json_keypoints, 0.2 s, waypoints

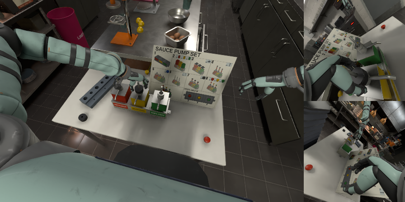R 441 -299 287, 0 0 -100, 26 97 0, 44, tips 12 11 105, 18 67 106, 3 67 106. L 443 178 190, 0 1 -100, -54 84 1, 55, tips 13 -6 105, 20 -73 105, 6 -73 106. Base. Head 14 57. Camera 69 16 703, 51 13 -85, 24 -97 0
{"right": {"points": [441.1, -299.0, 407.4, 432.5, -329.7, 287.4, 449.0, -268.2, 287.4], "thumb": [12.0, 10.8, 104.7], "index": [18.3, 67.1, 105.9], "middle": [3.0, 67.2, 105.7]}, "left": {"points": [443.8, 176.9, 309.7, 423.3, 209.4, 190.1, 463.6, 146.7, 189.4], "thumb": [12.5, -5.7, 104.6], "index": [20.2, -72.7, 105.3], "middle": [5.5, -73.0, 105.7]}, "base": [0.0, 0.0, 0.000], "head": [0.239, 0.994]}

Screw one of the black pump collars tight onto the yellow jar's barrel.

{"right": {"points": [441.1, -299.3, 407.1, 432.4, -330.4, 287.2, 449.0, -268.3, 287.1], "thumb": [12.2, 10.5, 104.7], "index": [18.2, 67.1, 105.9]}, "left": {"points": [443.2, 176.1, 309.7, 415.4, 201.6, 189.8, 470.1, 150.7, 189.6], "thumb": [12.4, -5.8, 104.6], "index": [20.2, -72.9, 105.3], "middle": [5.5, -73.2, 105.7]}, "base": [0.0, 0.1, 0.000], "head": [0.237, 0.994]}
